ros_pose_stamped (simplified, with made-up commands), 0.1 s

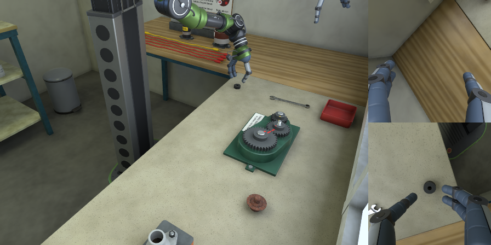R 403 139 58, 0 0 -100, -84 54 0, 47, tips 0 -33 145, 12 31 147, -12 31 146. L 746 412 313, 39 12 -91, -76 -52 -39, 126, tips 0 75 145, 12 -74 147, -12 -74 147. Base. Camera 533 -1004 629, -26 76 -60, 94 33 0
right_pose: {position: {x: 0.4034, y: 0.1392, z: 0.0579}, orientation: {x: -0.477, y: 0.879, z: 0.001, w: 0.001}}
right_gripper: {position: 0.0471}
right_thumb: {thumb_x: 0.0000, thumb_y: -0.0327, thumb_z: 0.1453}
right_index: {index_x: 0.0115, index_y: 0.0314, index_z: 0.1465}
right_middle: {middle_x: -0.0115, middle_y: 0.0315, middle_z: 0.1465}
left_pose: {position: {x: 0.7464, y: 0.4120, z: 0.3128}, orientation: {x: -0.859, y: 0.467, z: -0.144, w: 0.150}}
left_gripper: {position: 0.1261}
left_thumb: {thumb_x: 0.0000, thumb_y: 0.0752, thumb_z: 0.1454}
left_index: {index_x: 0.0115, index_y: -0.0741, index_z: 0.1465}
left_middle: {middle_x: -0.0115, middle_y: -0.0741, middle_z: 0.1465}
base: {forward: 0.0000, left: 0.0000, turn_left: 0.000}

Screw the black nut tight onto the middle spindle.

right_pose: {position: {x: 0.4038, y: 0.1389, z: 0.0480}, orientation: {x: -0.477, y: 0.879, z: 0.002, w: 0.001}}
right_gripper: {position: 0.0430}
right_thumb: {thumb_x: 0.0000, thumb_y: -0.0287, thumb_z: 0.1453}
right_index: {index_x: 0.0115, index_y: 0.0284, index_z: 0.1465}
right_middle: {middle_x: -0.0115, middle_y: 0.0285, middle_z: 0.1464}
left_pose: {position: {x: 0.7463, y: 0.4122, z: 0.3129}, orientation: {x: -0.859, y: 0.467, z: -0.144, w: 0.150}}
